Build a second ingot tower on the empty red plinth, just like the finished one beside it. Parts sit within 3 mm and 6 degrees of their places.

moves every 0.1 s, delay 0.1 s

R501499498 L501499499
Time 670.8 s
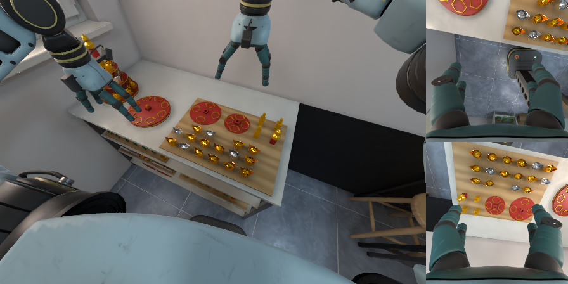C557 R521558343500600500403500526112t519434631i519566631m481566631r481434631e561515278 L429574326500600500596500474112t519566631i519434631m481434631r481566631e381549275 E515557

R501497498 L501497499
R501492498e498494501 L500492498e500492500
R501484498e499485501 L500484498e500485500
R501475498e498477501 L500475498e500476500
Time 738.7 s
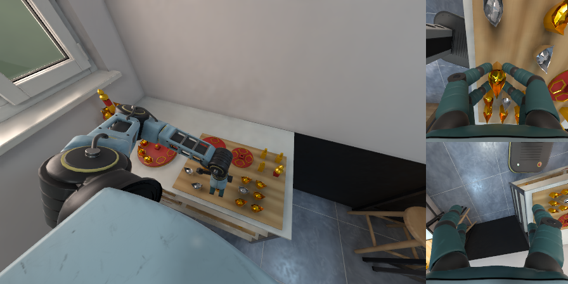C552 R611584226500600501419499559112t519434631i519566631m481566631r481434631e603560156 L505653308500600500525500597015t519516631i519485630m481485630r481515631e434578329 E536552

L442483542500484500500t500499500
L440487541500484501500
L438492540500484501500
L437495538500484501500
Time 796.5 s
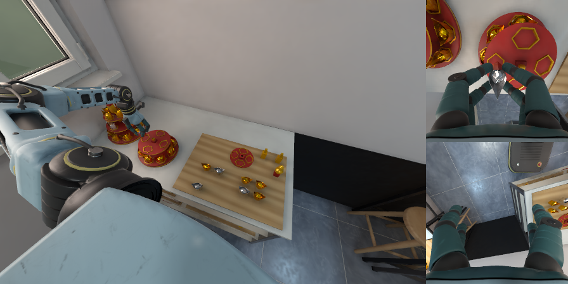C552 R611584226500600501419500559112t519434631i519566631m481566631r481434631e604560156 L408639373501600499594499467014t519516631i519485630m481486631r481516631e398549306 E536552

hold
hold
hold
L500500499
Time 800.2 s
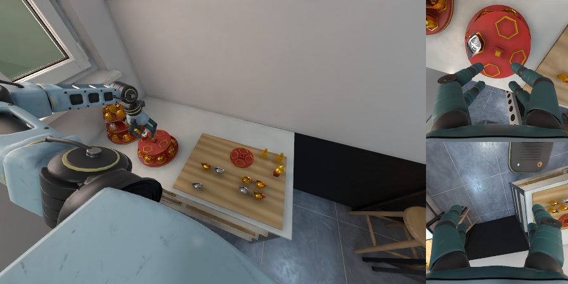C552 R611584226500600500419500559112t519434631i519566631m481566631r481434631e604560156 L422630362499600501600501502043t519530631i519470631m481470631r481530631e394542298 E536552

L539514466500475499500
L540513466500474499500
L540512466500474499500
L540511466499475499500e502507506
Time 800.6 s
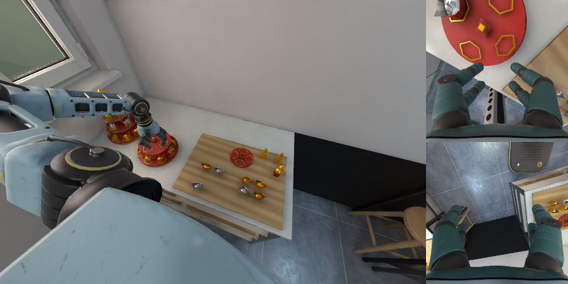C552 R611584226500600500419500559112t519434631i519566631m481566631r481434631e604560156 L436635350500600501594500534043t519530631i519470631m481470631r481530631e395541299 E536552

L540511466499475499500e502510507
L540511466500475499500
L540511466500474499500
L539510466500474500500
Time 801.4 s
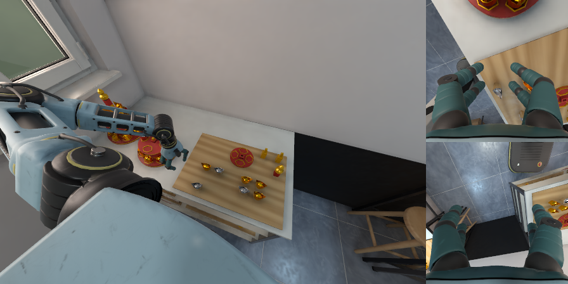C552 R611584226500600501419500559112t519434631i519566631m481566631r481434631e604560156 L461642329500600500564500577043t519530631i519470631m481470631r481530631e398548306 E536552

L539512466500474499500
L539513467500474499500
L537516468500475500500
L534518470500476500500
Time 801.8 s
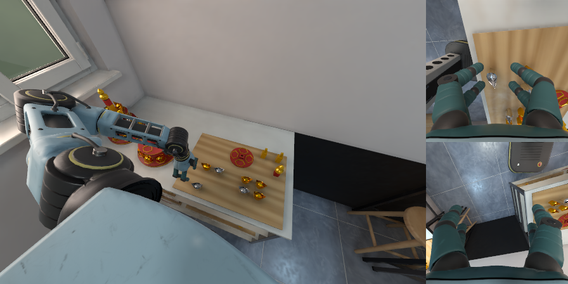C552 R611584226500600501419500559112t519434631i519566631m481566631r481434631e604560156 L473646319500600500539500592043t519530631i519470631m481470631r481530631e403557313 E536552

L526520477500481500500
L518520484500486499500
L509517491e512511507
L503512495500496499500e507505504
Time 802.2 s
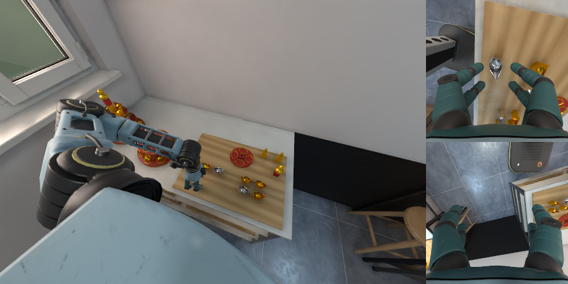C552 R611584226500600501419500559112t519434631i519566631m481566631r481434631e604560156 L482652312499600500519500598043t519530631i519470631m481470631r481530631e411567319 E536552

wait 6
L499500500
hold
hold
L498511500500499500500t500488500i500511500m500511500r500488500
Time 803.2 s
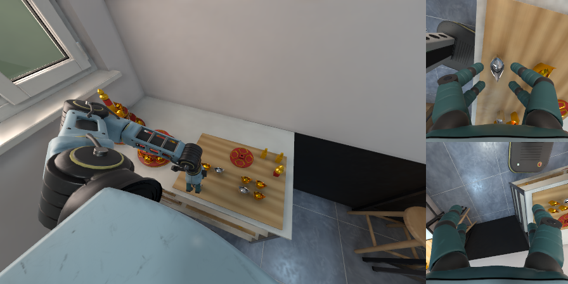C552 R611584226500600501419500559112t519434631i519566631m481566631r481434631e604560156 L482655311500600500517500599043t519530631i519470631m481470631r481530631e413569320 E536552

L498521500500498500500
L498527500t500488500i500512500m500512500r500488500
L498526500500498500500i500505500m500505500r500495500
L498519500i500504500m500504500r500496500
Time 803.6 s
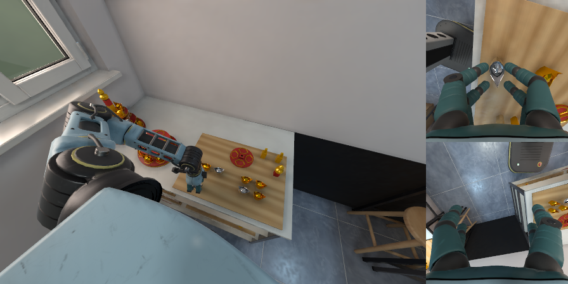C552 R611584226500600501419500559112t519434631i519566631m481566631r481434631e604560156 L482660311500600500516500599022t519518631i519480631m481480631r481519631e414571321 E536552

L498512499500498500500t500497499m500503499r500496499
L499506499t499500500m500502500r500499500
Lt500501500
Lt500501500
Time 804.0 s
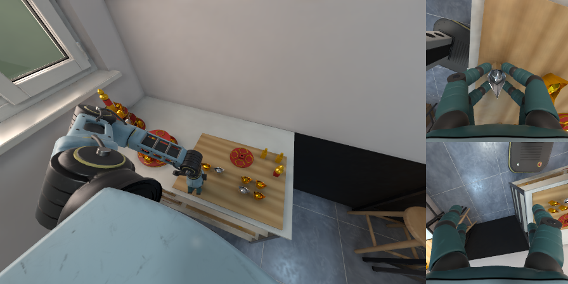C552 R611584226500600501419500559112t519434631i519566631m481566631r481434631e604560156 L482665311500600500514500599015t519515631i519483631m481484631r481516631e415573321 E536552

L499500500
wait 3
L499499500
L499492500
L497484502500501500500
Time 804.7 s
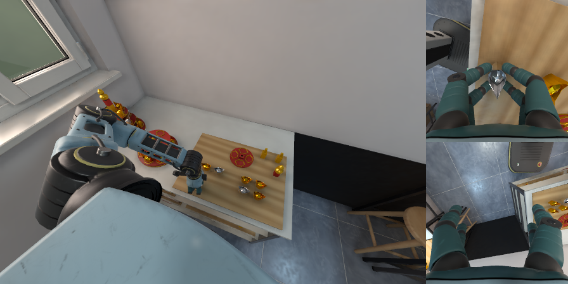C552 R611584226500600501419500559112t519434631i519566631m481566631r481434631e604560156 L482665311500600500513500599016t519516631i519484631m481484631r481516631e415573321 E536552

L489476508500502500500
L479472517500503500500
L468471526500504500500
L459471533500504500500
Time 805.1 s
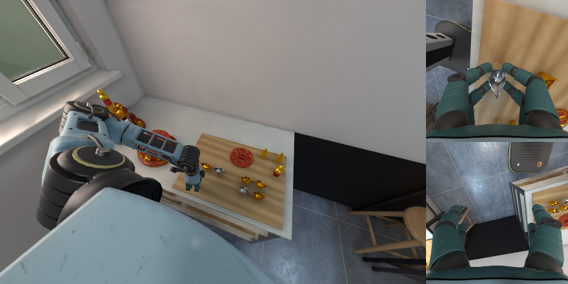C552 R611584226500600501419500559112t519434631i519566631m481566631r481434631e604560156 L479659314500600500515500599016t519516631i519484631m481484631r481516631e411568319 E536552

L453473537500504500500
L450474539500505500500
L448475538500505500500
L447475538500505500500
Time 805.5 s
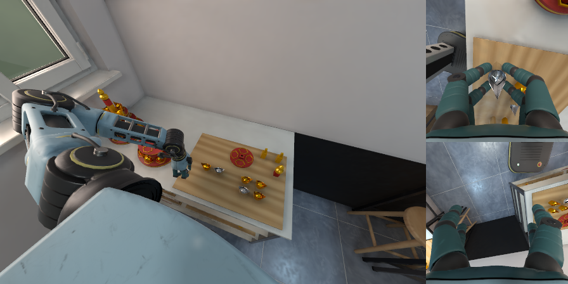C552 R611584226500600501419500559112t519434631i519566631m481566631r481434631e604560156 L465650325500600500520500598016t519516631i519484631m481484631r481516631e402555311 E536552

L446475536500505500500
L446475535501505500500
L445476534501505500500e489479474
L443479533501505501500e491485477
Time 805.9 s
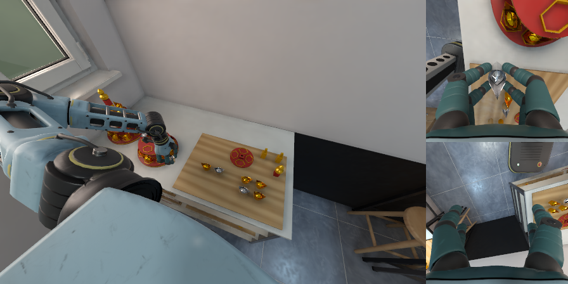C552 R611584226500600501419500559112t519434631i519566631m481566631r481434631e604560156 L448642337500600500526500597016t519516631i519484631m481484631r481516631e396544302 E536552

L442485532500505501500
L442492531500505501500
L446500528500504500500
L453507523501504500500
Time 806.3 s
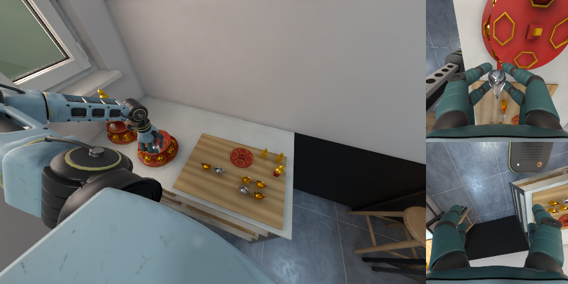C552 R611584226500600501419500559112t519434631i519566631m481566631r481434631e604560156 L430637348500600500531500595016t519516631i519484631m481484631r481516631e394540296 E536552

L465512516
L477515509501502501500
L489513504
L495510501
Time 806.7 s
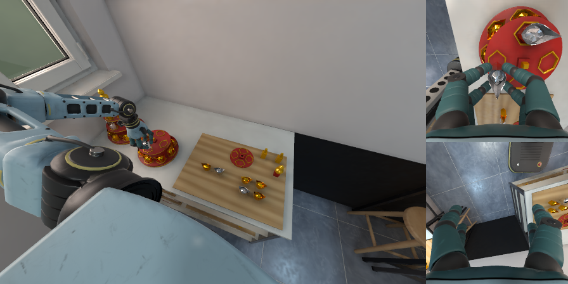C552 R611584226500600501419500559112t519434631i519566631m481566631r481434631e604560156 L417640355501600500534500594016t519516631i519484631m481484631r481516631e394541297 E536552

hold
hold
hold
hold
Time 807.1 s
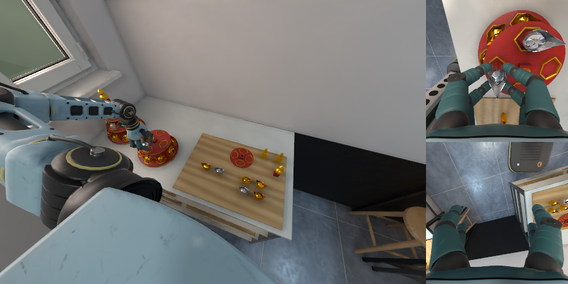C552 R611584226500600501419500559112t519434631i519566631m481566631r481434631e604560156 L416643355500600500535500594016t519516631i519484631m481484631r481516631e394542298 E536552

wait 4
L500503499500501500500
L500507499
L500509499
L499509499500501500500
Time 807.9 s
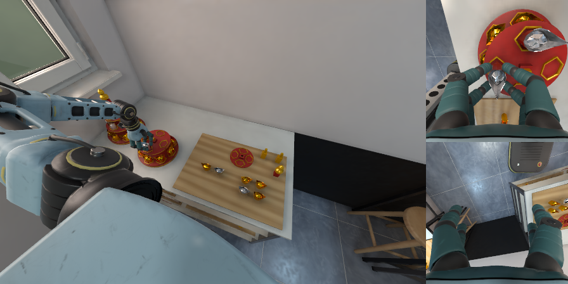C552 R611584226500600501419500559112t519434631i519566631m481566631r481434631e604560156 L416644355500600500535500594016t519516631i519484631m481484631r481516631e394542298 E536552

L499506499
L500504499
hold
hold
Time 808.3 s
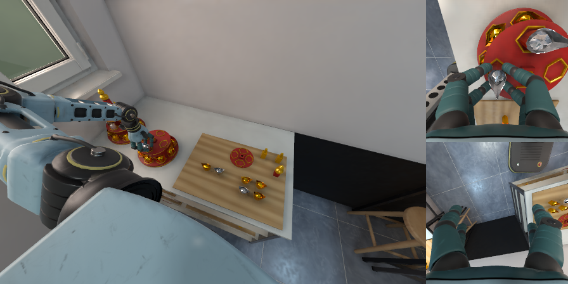C552 R611584226500600501419500559112t519434631i519566631m481566631r481434631e604560156 L416646355500600500536500593016t519516631i519484631m481484631r481516631e395543299 E536552

hold
Lt500506500i500494500m500494500r500506500
Lt500514500i500486500m500486500r500514500
hold
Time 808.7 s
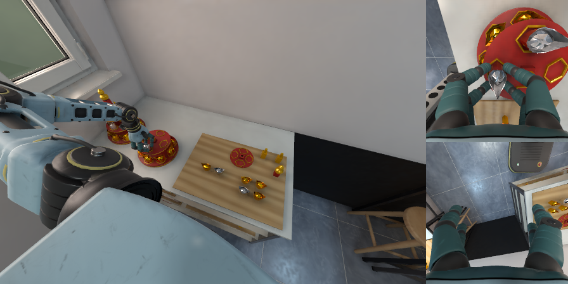C552 R611584226500600501419500559112t519434631i519566631m481566631r481434631e604560156 L416646355500600500536500593027t519522631i519479631m481479631r481521631e395543300 E536552

hold
L499496499
L500491499
L501479499
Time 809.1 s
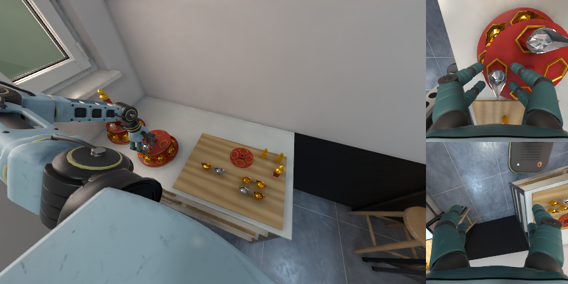C552 R611584226500600501419500559112t519434631i519566631m481566631r481434631e604560156 L416646355500600500536500593043t519530631i519470631m481471631r481530631e395543299 E536552

L504469498500499500500
L514464495500498500500e495491485
L528467491500497500500
L544478488500497500500
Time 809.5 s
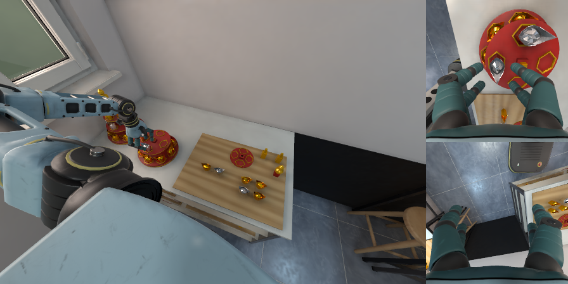C552 R611584226500600500419500559112t519434631i519566631m481566631r481434631e604560156 L418637354500600500535500594044t519530631i519470631m481470631r481530631e394540296 E536552

L555490485500496500500
L563503484499495499500
L565511483499495499500
L566514482499495499500
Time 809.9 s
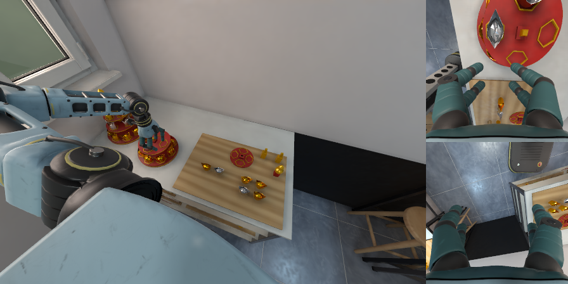C552 R611584226500600501419500559112t519434631i519566631m481566631r481434631e604560156 L436634350499600500530500595044t519530631i519470631m481470631r481530631e394540297 E536552

L566514481500495499500
L567513482500495499500
L568513481500495499500
L568512482500495499500
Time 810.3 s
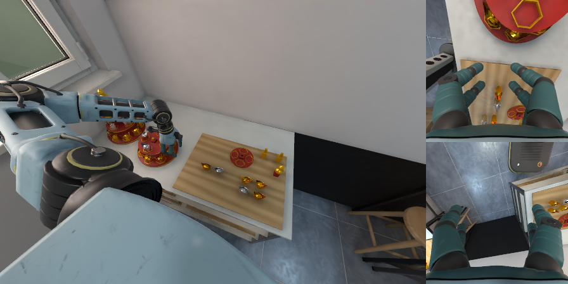C552 R611584226500600501419500559112t519434631i519566631m481566631r481434631e604560156 L460639344500600500524500597044t519530631i519470631m481470631r481530631e400551310 E536552

L567512481500495500500
L567512482501495500500
L567512482501495499500e544538531
L567513482500495499500e548537528
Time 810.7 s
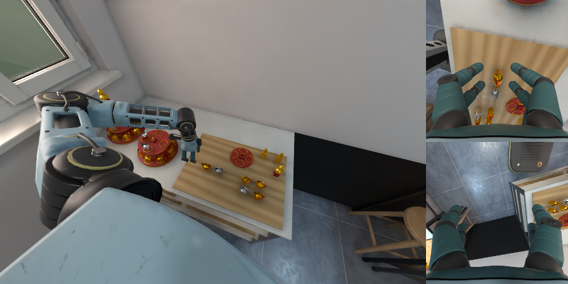C552 R611584226500600501419500559112t519434631i519566631m481566631r481434631e604560156 L482643338499600500519500598044t519530631i519470631m481470631r481530631e412564320 E536552

L565515482500496499500e552534525
L559517483500496499500
L551519485501496499500
L536520489
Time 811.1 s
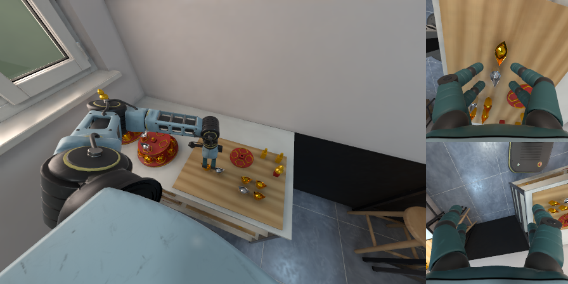C552 R611584226500600501419500559112t519434631i519566631m481566631r481434631e604560156 L500648333500600499514501599044t519530631i519470631m481470631r481530631e424572326 E536552

L522519493
L510516496
L503511498
hold
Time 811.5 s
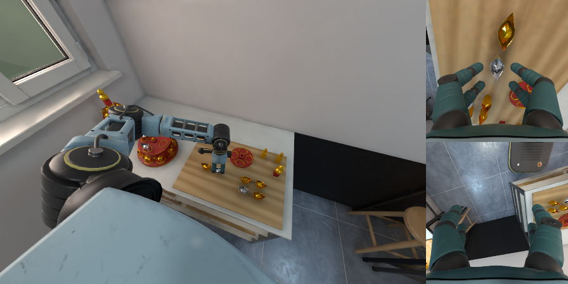C552 R611584226500600501419500559112t519434631i519566631m481566631r481434631e603560156 L508654331500600500512500599044t519530631i519470631m481470631r481530631e434579328 E536552

hold
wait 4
L498500500
hold
hold
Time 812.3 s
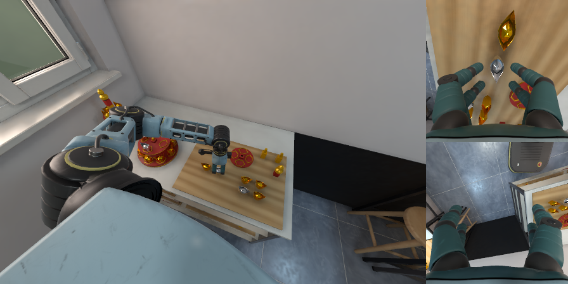C552 R611584226500600501419500559112t519434631i519566631m481566631r481434631e604560156 L508655331500600500512500599044t519530631i519470631m481470631r481530631e434579328 E536552

hold
L499510500500501500500t500494500i500506500m500506500r500494500
L499521500500503500500t500488500i500512500m500512500r500488500
L499527499500504500500t500488500i500512500m500512500r500488500
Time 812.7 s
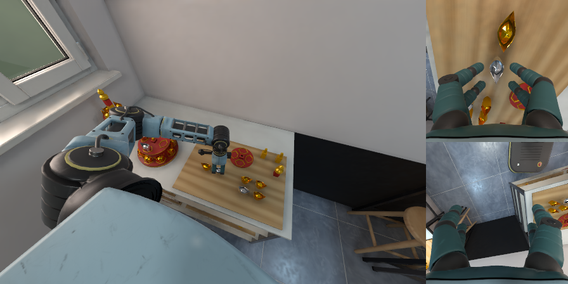C552 R611584226500600501419500559112t519434631i519566631m481566631r481434631e604560156 L507656331500600500513500599038t519527631i519472631m481473631r481528631e434579328 E536552

L499526499500504500500t500498499i500502499m500502499r500497499
L500519499t500498499i500503499m500503499r500496499
L499513499t500498500i500502500
Li500504500m500504500r500496500
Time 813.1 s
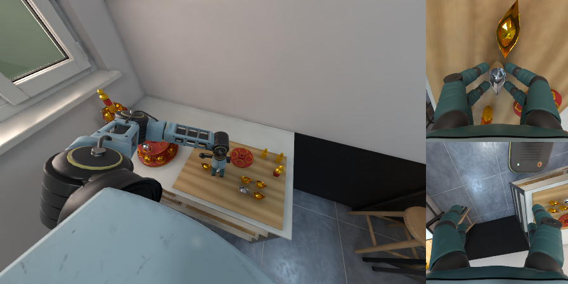C552 R611584226500600501419500559112t519434631i519566631m481566631r481434631e604560156 L507665331500600500517500599021t519518631i519481630m481481630r481519631e436583327 E536552

Lt500498500
Lr500498500
Lt500499500
Lt500498500i500501500m500501500r500498500
Lt500499500
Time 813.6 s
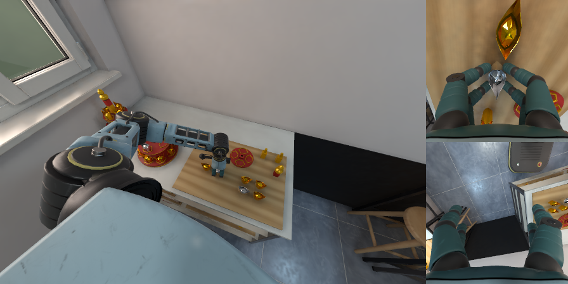C552 R611584226500600501419500559112t519434631i519566631m481566631r481434631e604560156 L507665331500600500517500599016t519516631i519483630m481484630r481516631e436583327 E536552

Li500502500m500502500
L499498500t500499500r500498500
L499491500
L499480500
L499467500r500498499
L497456502500501500500m500502499
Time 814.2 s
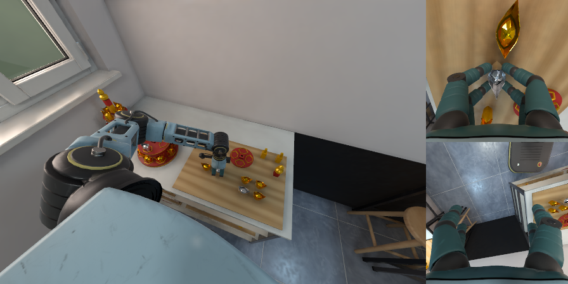C552 R611584226500600501419500559112t519434631i519566631m481566631r481434631e604560156 L507662331500600500517500599015t519515631i519484631m481484631r481515631e434581327 E536552

L488452506
L477453514500502500500
L463463521500503501500
L453474528499504501500
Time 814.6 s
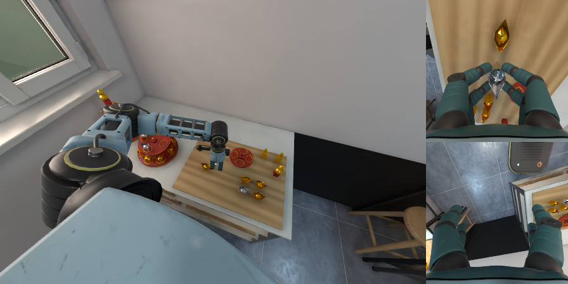C552 R611584226500600501419500559112t519434631i519566631m481566631r481434631e603560156 L505649333500600500518500598015t519515631i519484631m481484630r481515631e430576328 E536552

L445485532499504501500
L441493535499503500500
L440495536500503500500
L439494537500503500500m500501500
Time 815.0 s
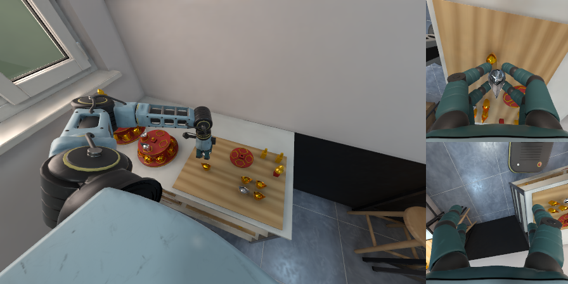C552 R611584226500600501419500559112t519434631i519566631m481566631r481434631e604560156 L489642343500600500522500598015t519515631i519484631m481485630r481515631e417567324 E536552

L439492537501504500500
L439491537501504501500r500499500
L439490537501504501500
L439490536500503501500
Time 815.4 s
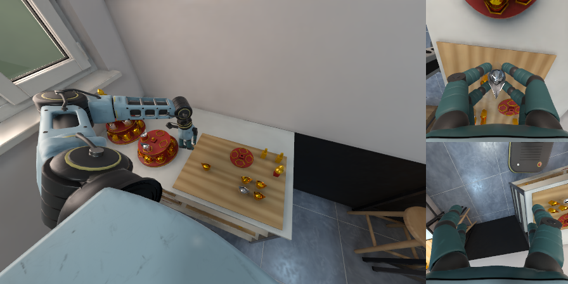C552 R611584226500600501419500559112t519434631i519566631m481566631r481434631e604560156 L470640355501600500526500597015t519515631i519484631m481484631r481515631e408559318 E536552

L439490536500503500500i500502499
L439491536500503500500
L439494536501504500500
L440497536501504501500i500501500
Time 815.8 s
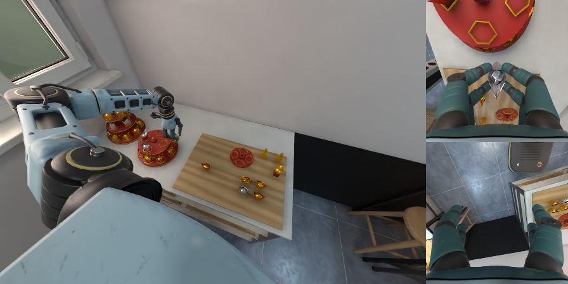C552 R611584226500600501419500559112t519434631i519566631m481566631r481434631e604560156 L448637369501600499530501595015t519515631i519484630m481484631r481515631e403554313 E536552

L445502533501503501500
L452507528501503501500
L464512520
L476515513
